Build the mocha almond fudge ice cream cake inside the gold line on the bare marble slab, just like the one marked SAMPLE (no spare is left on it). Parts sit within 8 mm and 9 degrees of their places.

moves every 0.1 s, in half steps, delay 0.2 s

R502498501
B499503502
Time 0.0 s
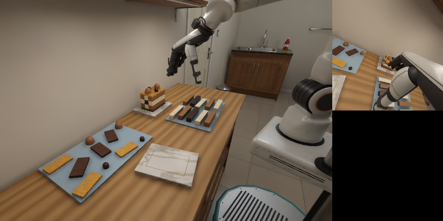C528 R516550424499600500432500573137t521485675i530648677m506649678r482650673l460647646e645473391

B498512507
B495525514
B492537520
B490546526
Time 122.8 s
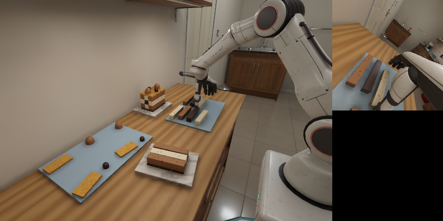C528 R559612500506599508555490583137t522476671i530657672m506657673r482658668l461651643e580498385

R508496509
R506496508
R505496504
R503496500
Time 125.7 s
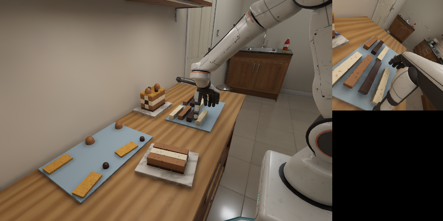C528 R549610454501600502553498585137t522476671i530657672m506657673r482658668l461651643e584481358

R502520501
R503540503500498500500
R505540504
R505526507
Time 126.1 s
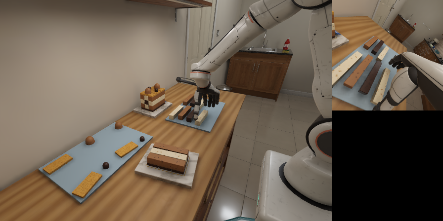C528 R549613454501600501552499585137t522476671i530657672m506657673r482658668l461651643e583482361

R505512504
hold
R501498498
hold
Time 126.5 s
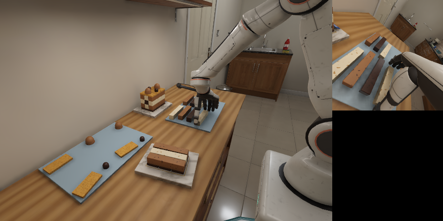C528 R549618456501600501552499586137t522476671i530657672m506657673r482658668l461651643e582484363

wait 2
Rt500505503i500495503m500496503r500494503l500492505
hold
Ri500494503m500495503
R501498498t500499499i500494503m500495502r500496502l500496502
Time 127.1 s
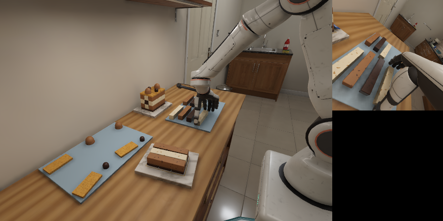C528 R549618455501600501552499586137t521478673i530653675m506654676r482653671l461645647e582484363

Ri500495502m500495501r500496501l500496502
Ri500501500m500495501r500496501
Ri500502499r500495500l500503498
Ri500502499m500494501r500494500l500502499
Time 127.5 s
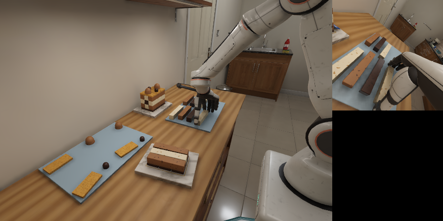C528 R549618455501600501552498586137t521478672i530649677m506648677r482648672l461640649e582484363

Rm500494501r500494500l500504498
Rm500499500r500494500l500503499
Rt500505501i500498501r500500501l500499500
Rt500509503i500496502m500501500r500502500
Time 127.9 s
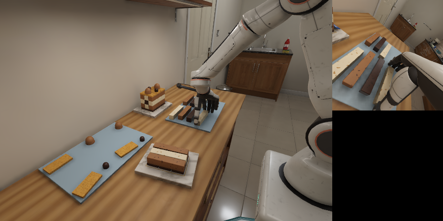C528 R549618455501600501552499586137t521477672i530651676m506643678r482641672l460645647e582484363

Rm500499500
Rm500496501
Ri500496501r500499500l499504498
hold
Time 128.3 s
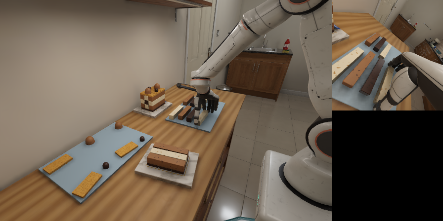C528 R549618455501600501552499586137t521481673i530649677m506645678r482643672l462637651e582484363

Rm500496500
R501498498
R501490498
R500476497
R498460496500502500500
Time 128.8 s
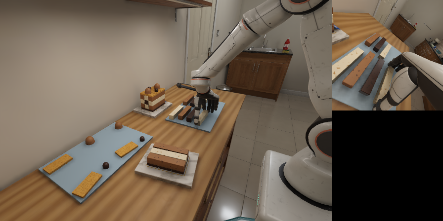C528 R549617455501600501552499585137t522480673i530648677m506644678r482642673l462638650e582483363

R495454488500506500500
R486454473500514500500
R476462457500522500500
R466470441500528500500
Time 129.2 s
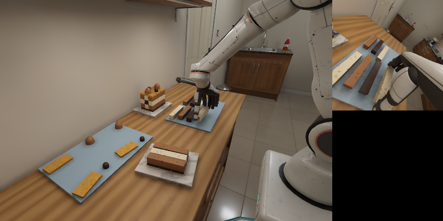C528 R548608452501600501557498582137t522480673i530648677m506644678r482642673l462638650e584481358

R461480431497534500500
R458486429497536500500
R456488427497536500500
R457490426497536500500
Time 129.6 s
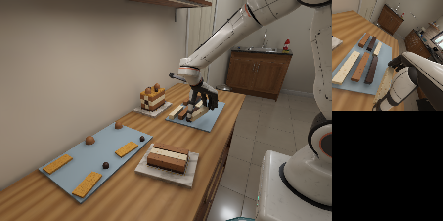C528 R539603439500600502575499566137t522481673i530646678m506645678r482642673l462638650e580481354

R457492426497536500500t498505501i500501500
R457494426497536500500
R457492426497536500500
R457492426497536500500
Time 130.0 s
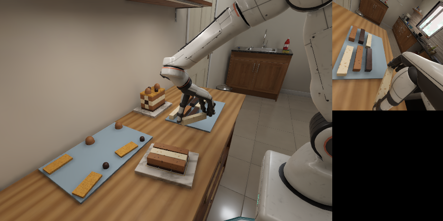C528 R529601422501600501590499543137t521482674i530647677m506646678r482642673l462638650e573483353

R459492427497536500500t499503501i500498501m500494501
R459492427499536502500
R458492429499536502500
R459494427497536500500
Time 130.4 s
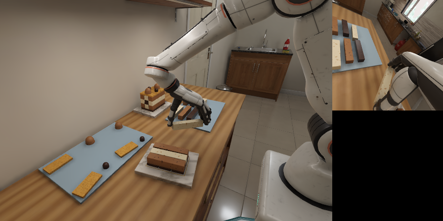C528 R520599406501600501599499516137t521481673i530647677m506645678r482642673l462638650e567486351

R459494427497536500500i500499500
R459494427497536503500
R461496431497534503500
R465496435499532502500
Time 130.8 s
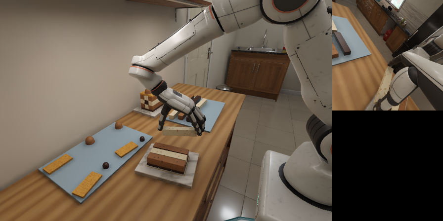C528 R510598390501600501599499488137t521481673i530647677m506645678r482642673l462638650e561489350

R472498449499526502500
R481498466499518502500
R491498482497510500500
R498498493
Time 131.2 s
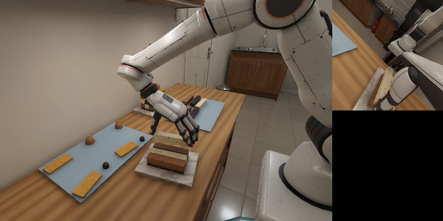C528 R503598379501600501595499469137t521481673i530647677m505645678r482642673l462638650e557491349

hold
R503498500499500502500
hold
R503506500506502499500
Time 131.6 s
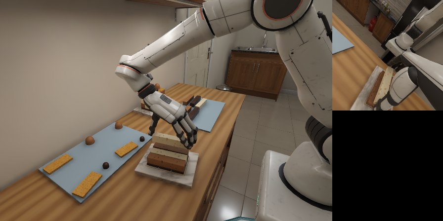C528 R503598378501600500595499467137t521481673i530647677m505645678r482642673l461638650e557491349

R501522496519504495500
R501530493521502494500t501504501
R502528494515502494500
R504520498507502498500
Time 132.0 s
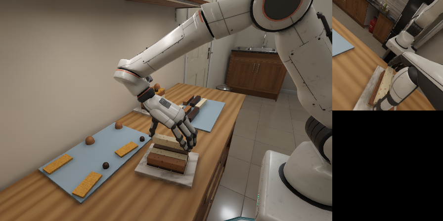C528 R503602378504599510594499466137t521481674i530647677m505645678r482642673l461639650e554493348

R504512501503500500500
R504506501
hold
Rt498504501i499498501
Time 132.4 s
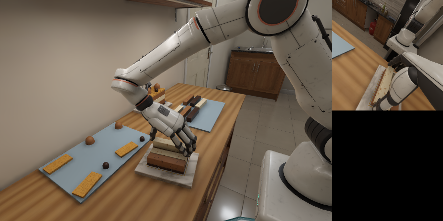C528 R503605378506599513594499465137t523481674i530647677m506645678r482642673l461639650e553494347

hold
hold
Rt499502500i500498500m500497500l499502499
Rt501500500i501500500m500501500l500501500
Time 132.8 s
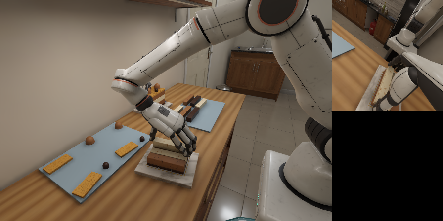C528 R503605378506599513594499465137t522481674i529648677m506645678r482642673l461639650e553494347

Ri500502499r500501500
R502500501t501500501i500506498m500503500r500502500l500502499
Rt500499500i500501499m500503500r500503500l500502499
R502498501t500499500i500502498m500504499r500504500l500503499
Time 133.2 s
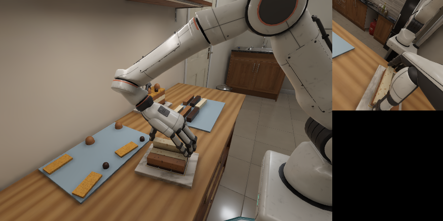C528 R503605378506599513594499465137t523479673i530648677m506646678r482643673l461639650e553494347

R503490500t499493496i500511494m500508496r500512497l499509495
R504480501i500511493m500509495r500513496l501508495
R505468504t499498498i500508496r500510496
R507460511500498500500t500502500i500501499l500505497
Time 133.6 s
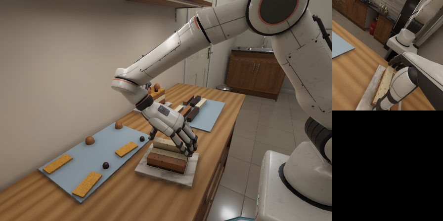C528 R503603378506599513594499465137t522472670i530658672m505654675r482654670l461645647e554493347

R511460530499492502500t500503501i500498502l499505497
R519468552499484502500t500502500i500497502
R528480575497476500500t499501499l499505497
R534494591498472499500
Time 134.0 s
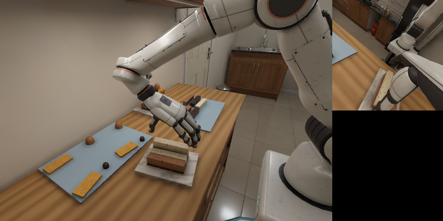C528 R505595384504599513596500472137t522475671i530658672m505657673r482658668l462648645e558490348

R538502602498470499500t500501500l499505497
R538506604498470499500l499504497
R538510604498470499500
R537512603499468502500
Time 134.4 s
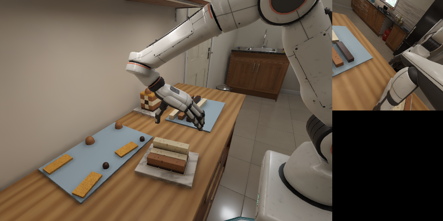C528 R513595405501599511600499494137t521477671i530657672m505657673r482658668l461653642e562489353

R537510603500468500500l499504498
R538510604500470500500
R537512603498470499500l499503498
R538512604498468499500
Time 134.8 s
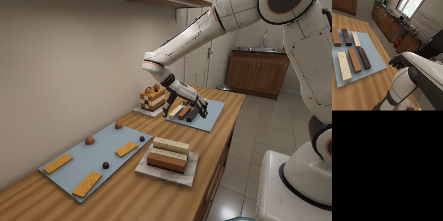C528 R520598428499600508598500518137t522477671i530656672m505657673r482658668l460654641e565489359

R537510603500468500500
R537510606500468500500
R536510605501470498500
R535510602501470498500
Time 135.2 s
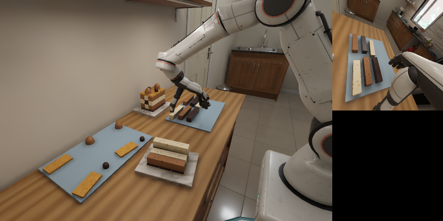C528 R529601451498600505591500541137t522477671i530656672m505657673r482658668l460655640e569490366

R535510602501470498500
R535510602501470498500
R536512605500468500500
R534512603500468500500
